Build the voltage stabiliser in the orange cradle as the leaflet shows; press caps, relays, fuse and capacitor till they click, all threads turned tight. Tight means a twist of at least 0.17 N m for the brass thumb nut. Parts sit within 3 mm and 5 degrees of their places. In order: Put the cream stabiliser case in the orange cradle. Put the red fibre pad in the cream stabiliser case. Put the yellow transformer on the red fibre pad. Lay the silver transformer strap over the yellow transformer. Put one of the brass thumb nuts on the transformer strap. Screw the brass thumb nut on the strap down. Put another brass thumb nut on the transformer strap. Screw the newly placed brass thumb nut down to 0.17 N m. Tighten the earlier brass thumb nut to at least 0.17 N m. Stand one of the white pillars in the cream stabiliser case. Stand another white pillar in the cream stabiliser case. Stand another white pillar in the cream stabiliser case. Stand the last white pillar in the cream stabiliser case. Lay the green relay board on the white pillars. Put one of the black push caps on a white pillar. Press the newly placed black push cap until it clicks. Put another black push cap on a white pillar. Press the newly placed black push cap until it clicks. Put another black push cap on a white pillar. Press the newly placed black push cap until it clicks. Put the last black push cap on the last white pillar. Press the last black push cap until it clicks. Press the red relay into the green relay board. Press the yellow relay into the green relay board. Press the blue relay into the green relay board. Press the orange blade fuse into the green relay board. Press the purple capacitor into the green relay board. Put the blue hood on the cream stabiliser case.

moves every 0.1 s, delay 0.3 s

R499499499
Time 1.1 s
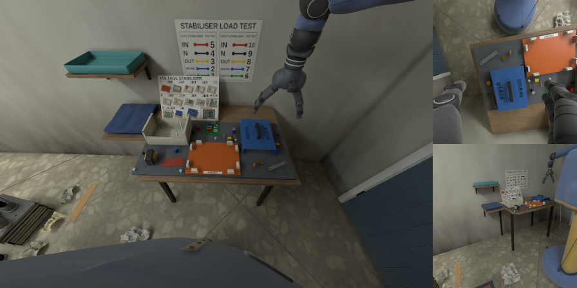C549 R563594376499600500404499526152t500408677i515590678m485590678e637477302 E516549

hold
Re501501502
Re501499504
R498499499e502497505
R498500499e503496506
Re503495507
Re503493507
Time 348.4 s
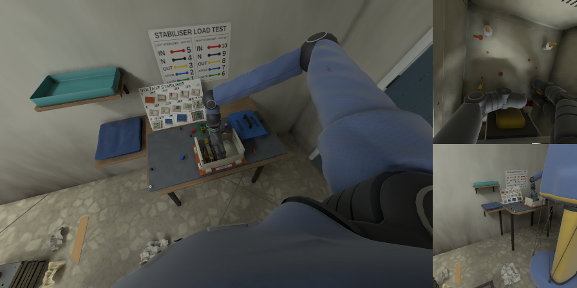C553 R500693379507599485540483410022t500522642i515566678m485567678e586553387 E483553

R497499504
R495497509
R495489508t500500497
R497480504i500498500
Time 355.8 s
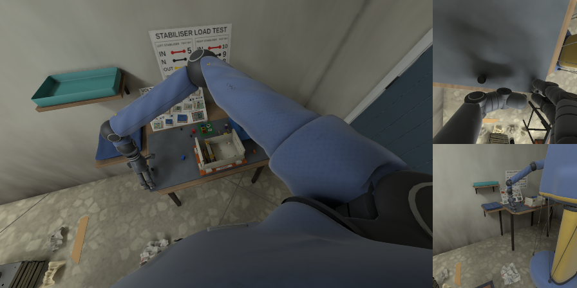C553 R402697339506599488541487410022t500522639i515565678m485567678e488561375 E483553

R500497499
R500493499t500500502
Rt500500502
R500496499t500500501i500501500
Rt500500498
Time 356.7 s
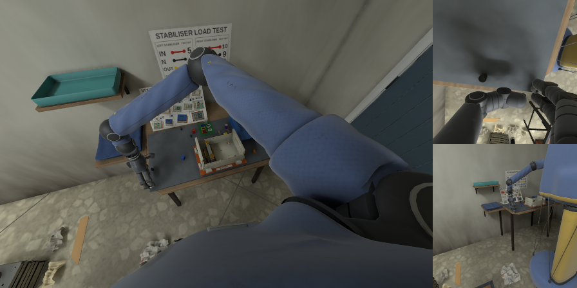C553 R402695339505599489541488409021t500522641i515565678m485567678e489560376 E483553

R500462499
R500451499e506468504
R503447500500502500500e510466504
R507449501500505499500e513468505
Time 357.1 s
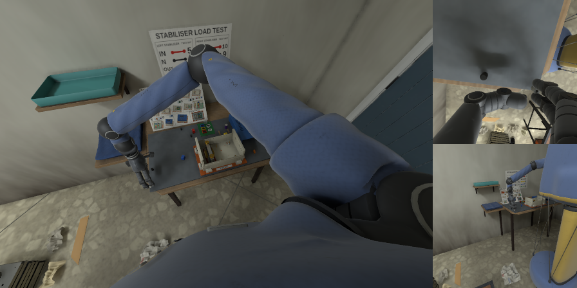C553 R402690339505599489541488409021t500522639i515565678m485567678e490557376 E483553

R514459505499511499500
R522470508499516499500
R533483511499523499500e544497517
R541491515499529499500e549489516
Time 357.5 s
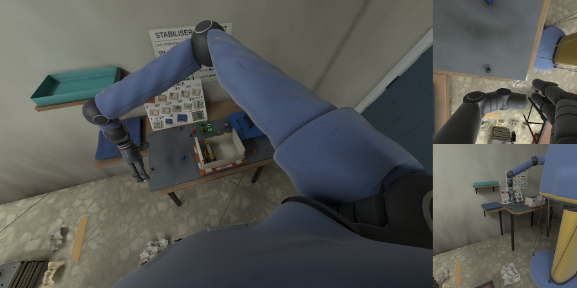C553 R404669339504599490538489408021t500522639i515565678m485567678e494543378 E483553

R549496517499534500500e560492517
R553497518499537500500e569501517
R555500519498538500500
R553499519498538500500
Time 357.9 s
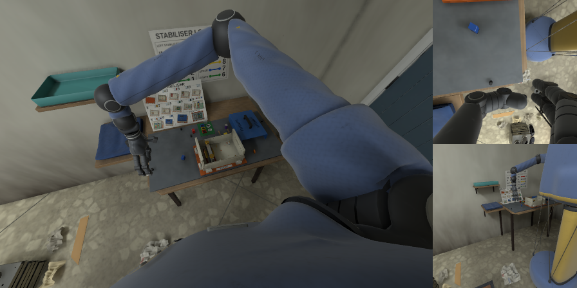C553 R416661344501599488507488401021t500522639i515565678m485567678e511538384 E483553

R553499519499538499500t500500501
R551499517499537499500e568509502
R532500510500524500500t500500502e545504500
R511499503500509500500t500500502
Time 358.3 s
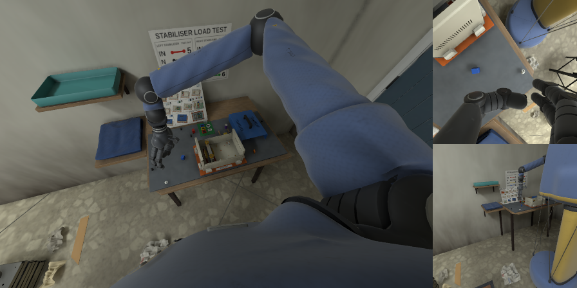C553 R438660352493599488454486413021t500522639i515565678m485566678e541540390 E483553

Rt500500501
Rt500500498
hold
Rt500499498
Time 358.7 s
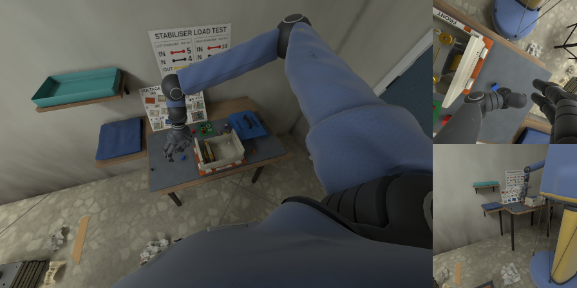C553 R452660357488599491426485435021t500522641i515565678m485566678e559543391 E483553

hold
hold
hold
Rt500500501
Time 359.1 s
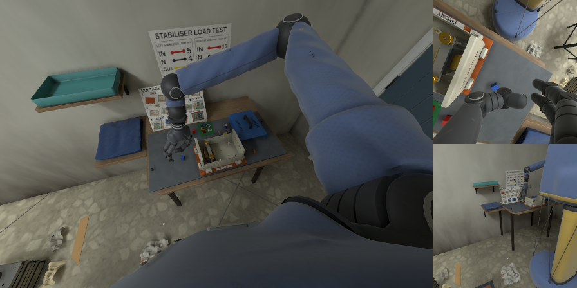C553 R452660357489599490426485434021t500522639i515565678m485566678e560543391 E483553

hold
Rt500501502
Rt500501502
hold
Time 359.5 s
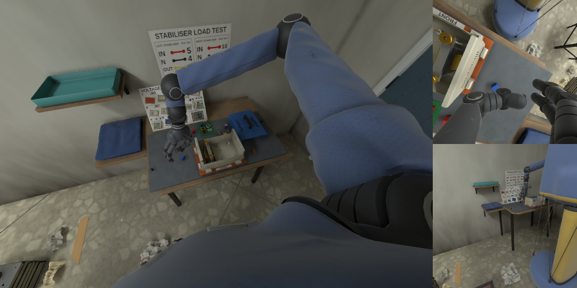C553 R452660357489599490426485434022t500521639i515565678m485566678e560543391 E483553

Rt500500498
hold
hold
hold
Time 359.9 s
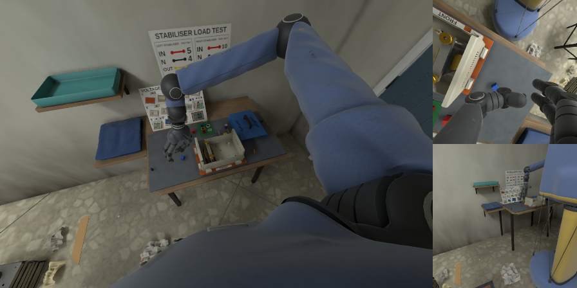C553 R452660357489599490426485434021t500522642i515565678m485566678e560543391 E483553

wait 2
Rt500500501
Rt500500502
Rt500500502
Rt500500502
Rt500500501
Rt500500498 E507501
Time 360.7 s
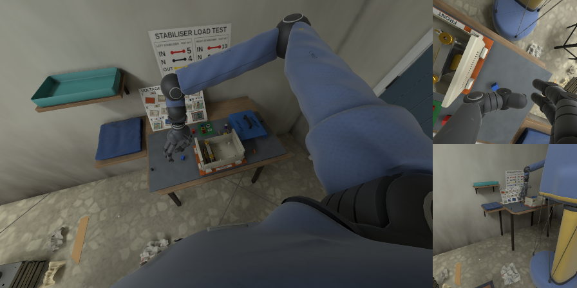C553 R452660357489599490426485434021t500522640i515565678m485566678e560543391 E483553

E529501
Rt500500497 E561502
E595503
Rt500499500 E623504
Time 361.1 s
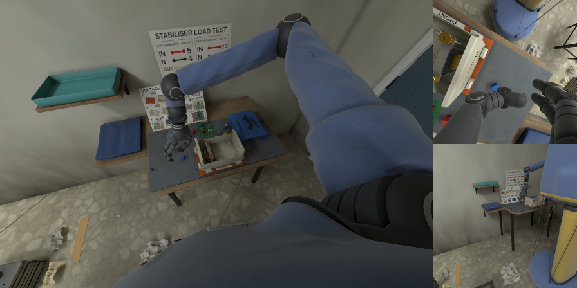C553 R453660358489599490426485435021t500522641i515565678m485566678e560543390 E483553

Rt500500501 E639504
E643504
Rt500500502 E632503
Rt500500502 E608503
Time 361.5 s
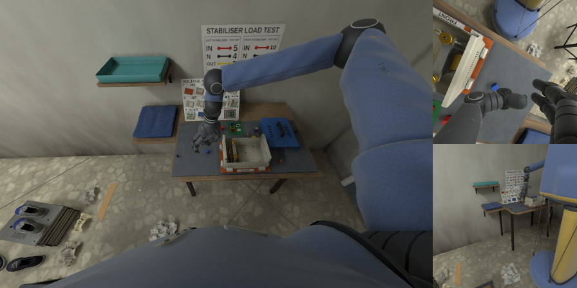C554 R497660366486599495408485462021t500522638i515565678m485566678e609542362 E502553

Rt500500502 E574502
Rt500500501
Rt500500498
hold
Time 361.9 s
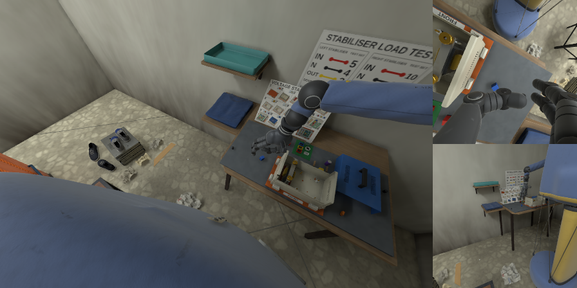C555 R570660345486599503403485518022t500522641i515565678m485566678e663542281 E535554

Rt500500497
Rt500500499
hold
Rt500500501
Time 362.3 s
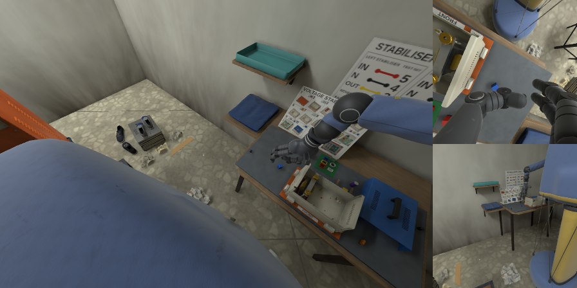C555 R586660335486599505406485531021t500522640i515565678m485566678e668542258 E543554

Rt500500501 B500502504
Rt500500502 B500506513
Rt500500502 B500509520
Rt500500502 B500508518
Rt500500501
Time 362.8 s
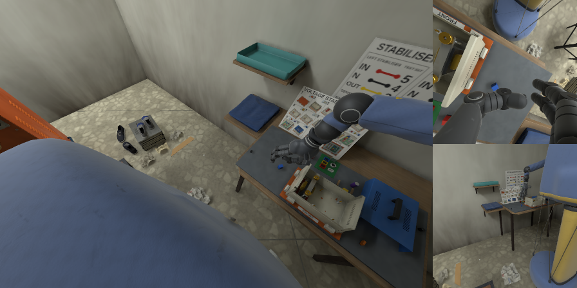C555 R586660335486599505406485531021t500522639i515565678m485566678e668542258 E543554

Rt500500498 B500501503
B500501503
Rt500499497 B500502504
B500502505
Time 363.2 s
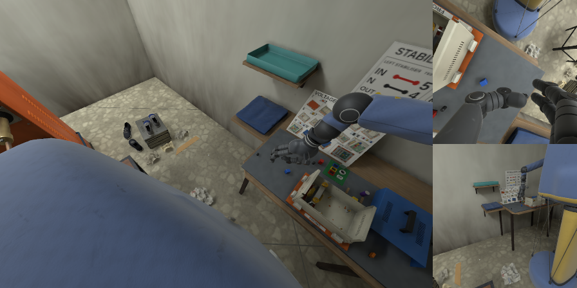C555 R586660334486599504406486532021t500522642i515566678m485566678e669542257 E543554

Rt500499500 B500503507
Rt500500501 B500504509
B500504510
Rt500501501 B500505512
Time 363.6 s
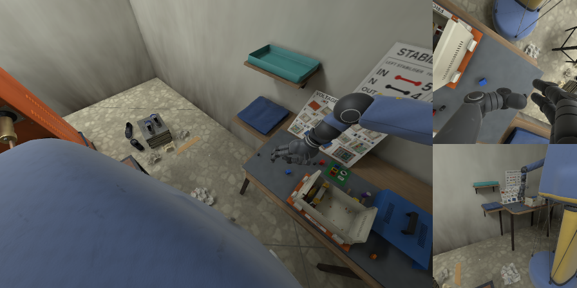C555 R586660335486599505406485532022t500521638i515566678m485566678e668542258 E543554

Rt500501502 B500506513
Rt500500502 B500506514
B500506515
Rt500500498 B500507516
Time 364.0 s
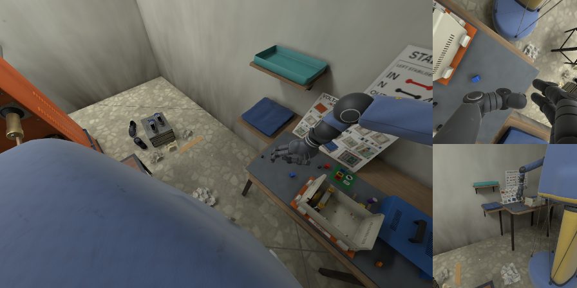C555 R586660334486599505406485531022t500522640i515566678m485566678e668542258 E543554

Rt500500497 B500507516
B500507516
B500508518
B500508518
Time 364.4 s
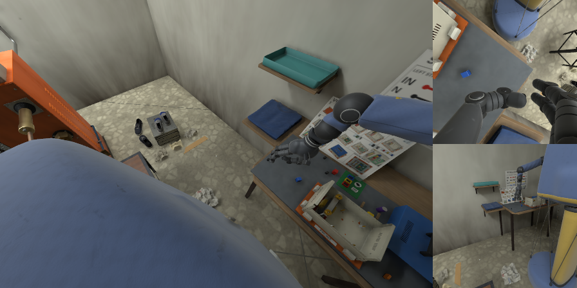C555 R586660334486599505406485531022t500522641i515566678m485566678e668542258 E543554

Rt500500501 B500508518
B500508518
Rt500500502 B500508518
Rt500500502 B500508518
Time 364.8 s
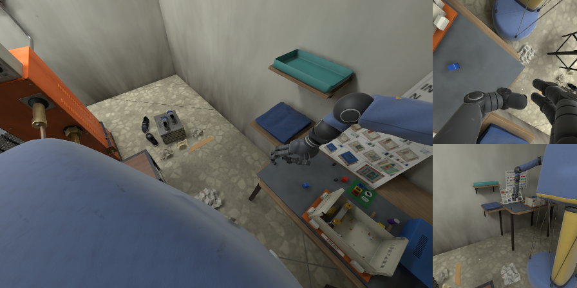C555 R586660334486599505406485531022t500522638i515566678m485566678e668542258 E543554

Rt500500502 B500508518
Rt500500501 B500507518
Rt500500498 B500507517
B500507516
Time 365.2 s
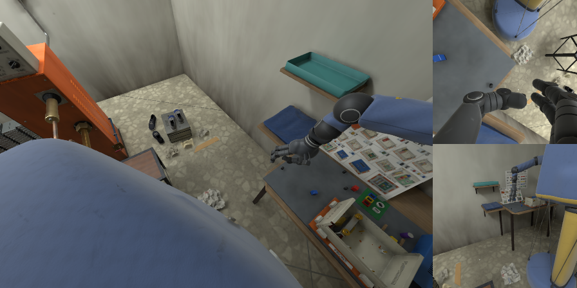C555 R586660334486599505406485531022t500522641i515566678m485566678e668542258 E543554

Rt500500498 B500506514
B500506513
B500506513
B500505512
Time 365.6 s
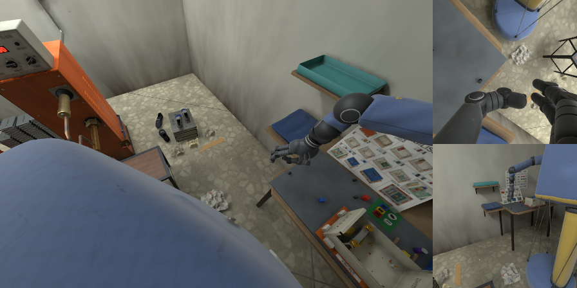C555 R586660334486599505406485532021t500522640i515566678m485566678e668542258 E543554

Rt500500501 B500504510
Rt500500502 B500504509
Rt500500502 B500504508
Rt500500502 B500503506
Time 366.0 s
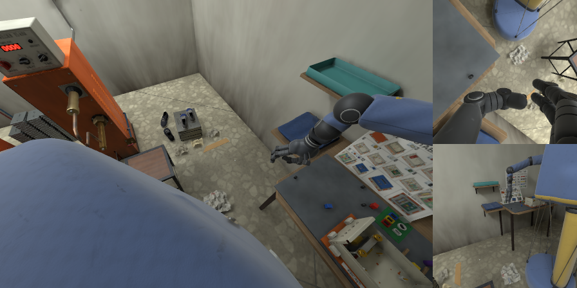C555 R586660334486599505406485531021t500522639i515566678m485566678e668542258 E543554

Rt500500501 B500502504
Rt500500498 B500501503
hold
Rt500499497
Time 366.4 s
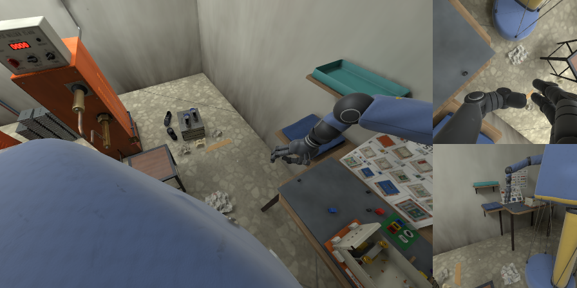C555 R586660334486599505406485531021t500522641i515566678m485566678e668542258 E543554

hold
Rt500499500
Rt500500501
hold
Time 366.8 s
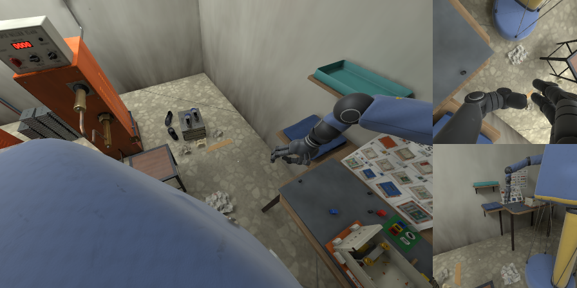C555 R586660334486599505406485531022t500521639i515566678m485566678e668542258 E543554

Rt500501502
hold
Rt500500502
Rt500500501
Rt500500498
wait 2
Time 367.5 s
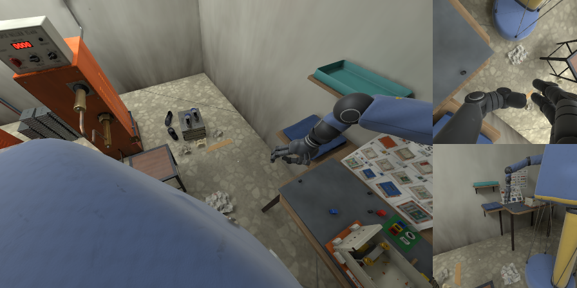C555 R586660334486599505406485531022t500522642i515566678m485566678e668542258 E543554

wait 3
Rt500500501
Rt500500502
Rt500500502
Rt500500502
Rt500500501
Rt500500498
hold
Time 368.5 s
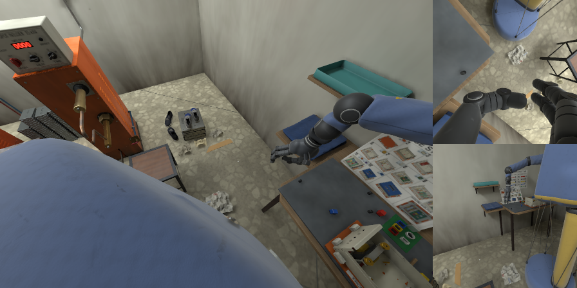C555 R586660334486599505406485531021t500522641i515566678m485566678e668542258 E543554

Rt500500497
hold
Rt500499500
Rt500500501 E496500
E479500
Rt500500502 E451500
Rt500500502 E418500
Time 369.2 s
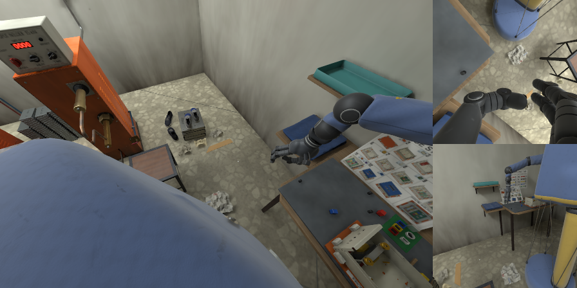C555 R586660334486599505406485531022t500521639i515566678m485566678e668542258 E543554

Rt500500502 E388500
Rt500500501 E364500
Rt500500498 E349500
E343500
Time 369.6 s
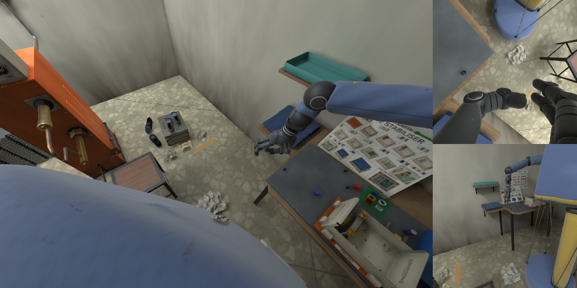C555 R561660351485599502402485510022t500522641i515566678m485566678e658542295 E530554

Rt500500497 E349500
Rt500500499 E365500
E390500
Rt500500501 E423500
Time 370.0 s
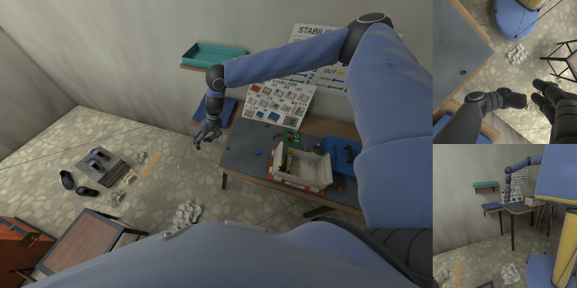C555 R478660364487599493415485450022t500522639i515566678m485566678e590542376 E494554

Rt500500501
Rt500500502
Rt500500502
Rt500500502
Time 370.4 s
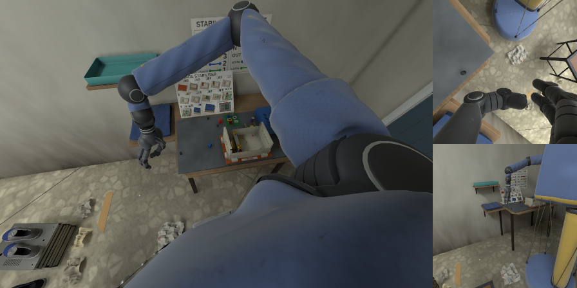C555 R421660342492599488445485418021t500522639i515566678m485566678e516542401 E468554

Rt500500501
Rt500500498
hold
Rt500500497 B498501502
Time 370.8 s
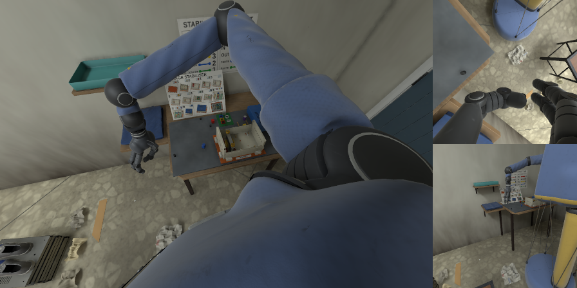C555 R417660338492599488449485415021t500522642i515566678m485566678e510542402 E466554

B492506512
Rt500499500 B483513528
Rt500500501 B472520543
B463526555
Rt500500502 B457530565
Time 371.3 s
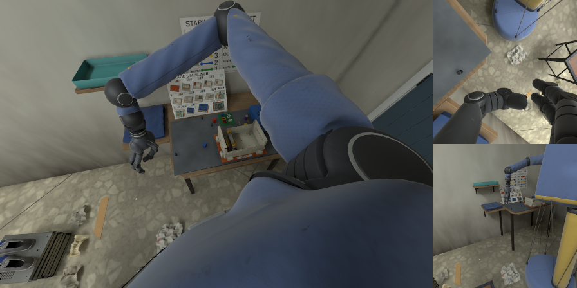C555 R417660338492599487449485416021t500522638i515565678m485566678e511542401 E466554

Rt500500502 B454532570
Rt500500502 B452533572
Rt500500501 B455531568
Rt500500498 B462527559
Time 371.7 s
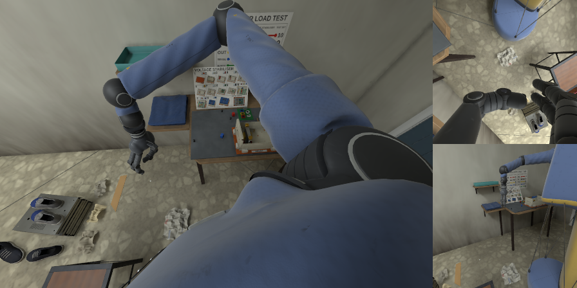C555 R417660338492599488449485415021t500522640i515566678m485566678e514542404 E466554

B469522548
Rt500500497 B478516533
B489508517
Rt500499500 B500504510
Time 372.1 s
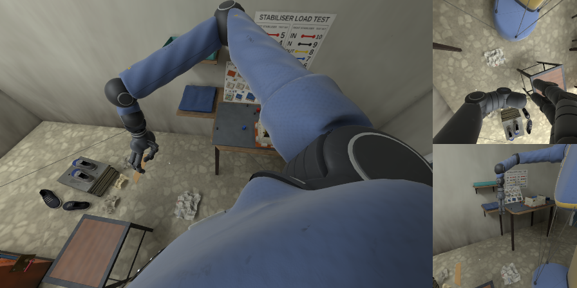C555 R417660339493599488449486415021t500522640i515566678m485566678e514542405 E466554

Rt500500501 B507507518
B513512532
Rt500500502 B518517546
Rt500500502 B522522559
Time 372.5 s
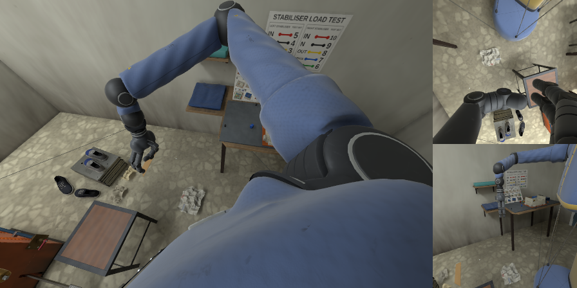C555 R417660340492599488449485415022t500521639i515566678m485566678e511542403 E466554

Rt500500502 B525526567
Rt500500501 B527527572
Rt500500498 B527527573
Rt500500497 B526527571
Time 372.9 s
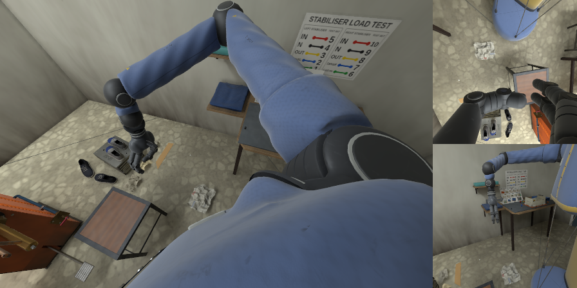C555 R416660338492599487449485415022t500521641i515566678m485566678e515542401 E466554

B524524563
B521521554
B515516541
Rt500500501 B510510526
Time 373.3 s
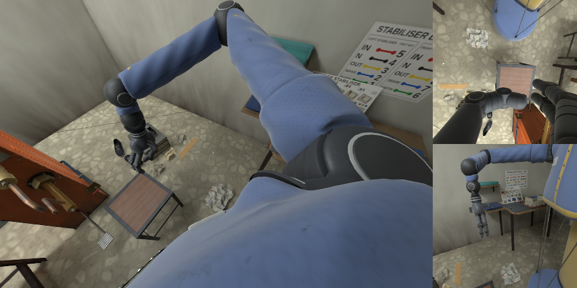C555 R417660338492599487449485415022t500522639i515566678m485566678e516542401 E466554

B504504511
Rt500500502
Rt500500502
Rt500500502
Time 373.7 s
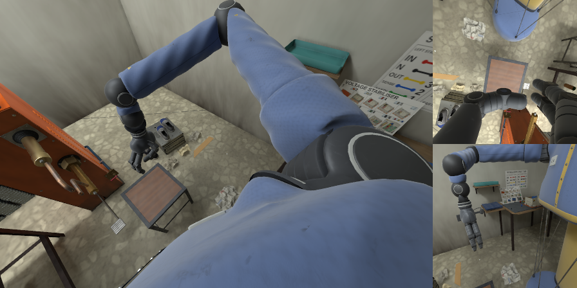C555 R418660338493599488449486415021t500522639i515566678m485566678e512542402 E466554

Rt500500501
Rt500500498
hold
Rt500500497
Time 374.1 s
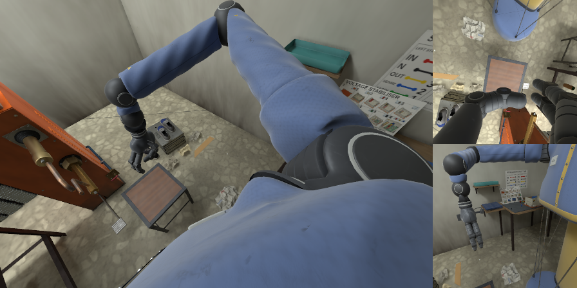C555 R417660339492599488449485415022t500522642i515566678m485566678e509542402 E466554

hold
Rt500499500
Rt500500501
R504501505500497500500
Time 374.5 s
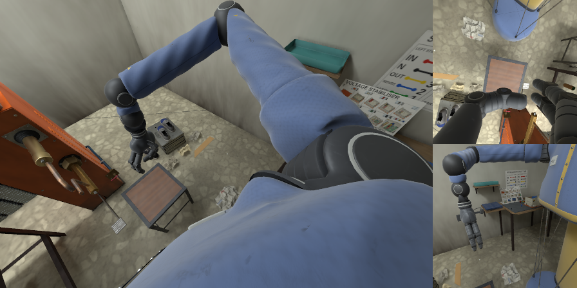C555 R417660338492599488449485415021t500522639i515566678m485566678e510542402 E466554

R513504514500491500500t500500502
R523507526500485500500t500500502
R530510535500480500500t500500502
R533511539500477500500t500500501e537497506
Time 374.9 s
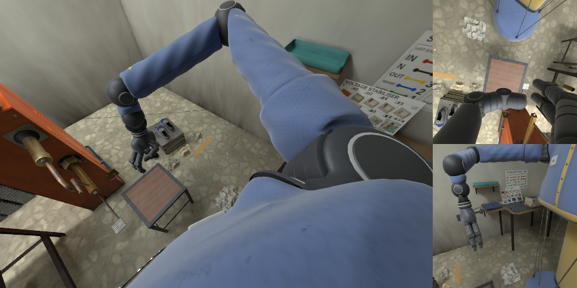C555 R418660340493599487452485414021t500522640i515566678m485566678e511542402 E466554

R534512540500477500500t500500498e536494505
R534511540500477500500
R534512540500476500500t500500497
R534512541500476500500t500500499
